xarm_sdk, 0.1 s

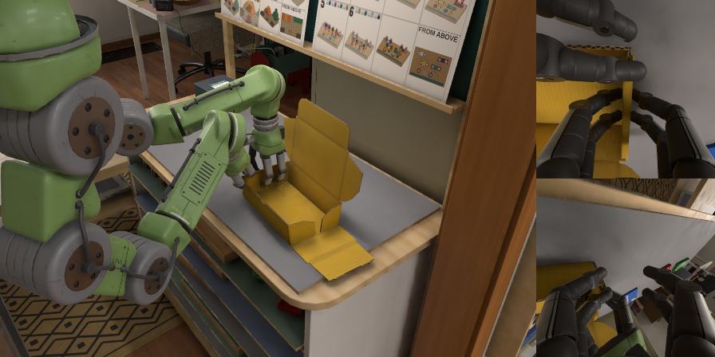R 480 107 90, 36 55 -75, -25 83 49, 50, tips 18 -33 146, 18 33 147, -18 32 147, -18 -28 146. L 561 75 43, 0 0 -100, 8 100 0, 6, tips 18 12 146, 18 -10 146, -18 -11 146, -18 12 145. Base. Camera -8 -737 718, 48 68 -56, 81 -59 -2
right.set_servo_cartesian([479.7, 107.3, 90.2, 146.8, 26.3, -179.3])
right.set_gripper_position(338)
right.move_thumb(18.3, -33.3, 146.4)
right.move_index(18.4, 32.8, 146.8)
right.move_middle(-18.4, 32.4, 146.5)
right.move_ring(-18.4, -28.0, 145.7)
left.set_servo_cartesian([561.3, 75.2, 42.5, 179.9, 0.2, 175.4])
left.set_gripper_position(38)
left.move_thumb(18.0, 11.8, 145.6)
left.move_index(18.4, -9.9, 145.7)
left.move_middle(-18.4, -10.6, 146.3)
left.move_ring(-18.4, 12.1, 144.7)
base.move(0.0, 0.0, 0.0)

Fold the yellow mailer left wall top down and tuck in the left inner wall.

right.set_servo_cartesian([477.0, 106.0, 68.6, 146.2, 23.5, -179.5])
right.set_gripper_position(340)
right.move_index(18.4, 32.6, 146.9)
right.move_middle(-18.4, 32.7, 146.6)
right.move_ring(-18.4, -72.4, 142.6)
left.set_servo_cartesian([560.9, 75.7, 40.6, 179.9, 0.0, 175.4])
left.set_gripper_position(0)
left.move_thumb(18.2, -0.2, 140.6)
left.move_index(18.4, 8.1, 136.7)
left.move_middle(-18.4, 4.4, 139.3)
left.move_ring(-18.4, -2.0, 138.7)
base.move(0.0, -0.1, 0.0)
